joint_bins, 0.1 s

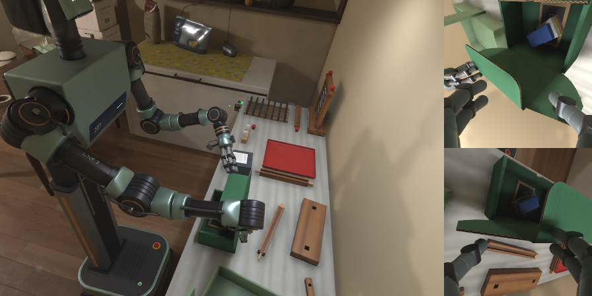R joints 49 -1 50 29 -103 -100, 626 -115 1046, -9 48 -87, -26 83 49, 85, tips 0 -50 146, 12 52 146, -12 51 147. L joints 8 6 106 48 -77 -83, 555 110 1069, 47 -66 -58, 18 72 -67, 83, tips 0 51 145, 12 -50 147, -12 -49 147. Torso joints 872. Base. Camera 613 -658 1831, -11 75 -65, 97 21 8

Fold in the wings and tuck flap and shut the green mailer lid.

127 128 129 128 127 128 166 128 128 128 128 127 128 128 128 128 150 125 108 122 105 122 169 128 128 128 128 128 128 128 128 128 128 128 128 128
